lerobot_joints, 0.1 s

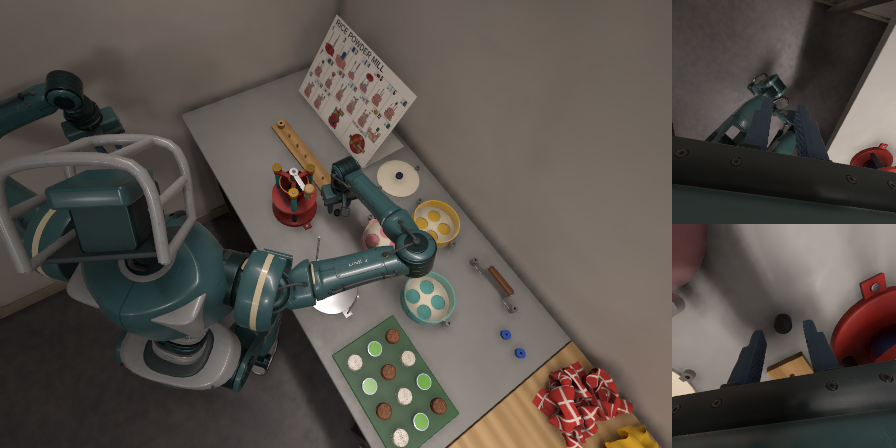R joints 113 65 -123 114 -86 75 15, 406 -311 42, 0 0 -100, -50 86 0, 42. L joints 119 72 -86 128 117 -108 -74, 302 281 231, 0 0 -100, 71 -70 0, 25. Torso joints 305. Base. Camera -126 -336 1020, 44 2 -90, 23 -97 9
{"right_j1.pos": 112.6, "right_j2.pos": 65.3, "right_j3.pos": -122.9, "right_j4.pos": 113.8, "right_j5.pos": -86.0, "right_j6.pos": 75.2, "right_j7.pos": 14.9, "right_grip.pos": 38, "left_j1.pos": 118.9, "left_j2.pos": 72.4, "left_j3.pos": -86.2, "left_j4.pos": 128.4, "left_j5.pos": 117.2, "left_j6.pos": -108.3, "left_j7.pos": -73.8, "left_grip.pos": 23, "t1.pos": 304.8, "forward.pos": 0.0, "left.pos": 0.0, "turn_left.pos": 0.0}

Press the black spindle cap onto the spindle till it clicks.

{"right_j1.pos": 110.6, "right_j2.pos": 65.1, "right_j3.pos": -123.5, "right_j4.pos": 113.3, "right_j5.pos": -87.5, "right_j6.pos": 73.2, "right_j7.pos": 15.0, "right_grip.pos": 38, "left_j1.pos": 118.9, "left_j2.pos": 72.4, "left_j3.pos": -86.2, "left_j4.pos": 128.4, "left_j5.pos": 117.2, "left_j6.pos": -108.3, "left_j7.pos": -73.8, "left_grip.pos": 23, "t1.pos": 304.8, "forward.pos": 0.0, "left.pos": 0.0, "turn_left.pos": 0.0}
